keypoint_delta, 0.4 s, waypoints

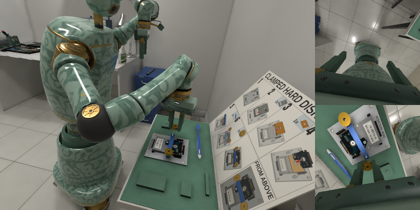R 90 343 494, 0 100 0, -90 0 45, 23. L -63 171 878, 0 100 0, -5 0 -100, 110. Base. Camera 397, 3 47 88, 100 -7 0

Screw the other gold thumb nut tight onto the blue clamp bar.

R492500487495499510506500486 L500500500501501500500500500 B500500500
